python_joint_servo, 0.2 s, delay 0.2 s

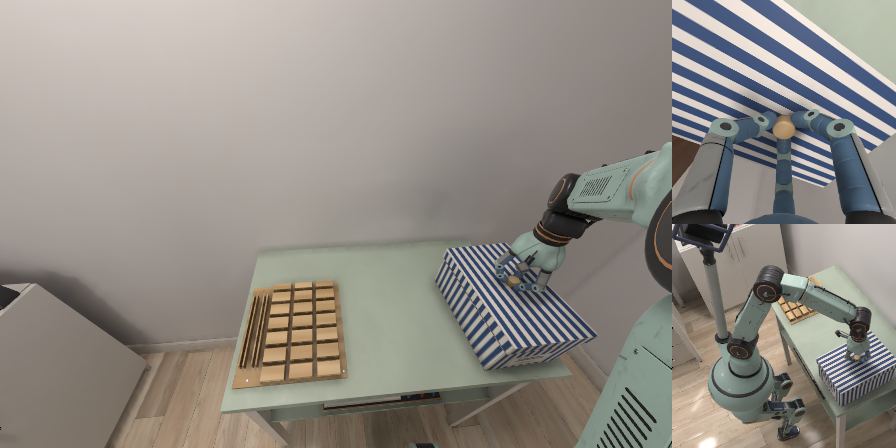R joints 37 13 98 7 60 -42, 373 -276 147, 0 -1 -100, 100 3 0, 20, tips 0 -18 146, 15 9 145, -16 9 146. Torso joints 189. Base. Camera 62 203 622, 77 -6 -64, -8 -100 0
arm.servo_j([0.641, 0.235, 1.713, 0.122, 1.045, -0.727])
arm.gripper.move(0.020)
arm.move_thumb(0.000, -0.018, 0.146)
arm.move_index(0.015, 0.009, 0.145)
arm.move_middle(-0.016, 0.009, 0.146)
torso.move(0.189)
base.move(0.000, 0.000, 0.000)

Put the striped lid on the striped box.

arm.servo_j([0.637, 0.244, 1.724, 0.123, 1.025, -0.722])
arm.gripper.move(0.005)
arm.move_thumb(0.000, -0.005, 0.140)
arm.move_index(-0.001, -0.001, 0.136)
arm.move_middle(0.001, 0.000, 0.136)
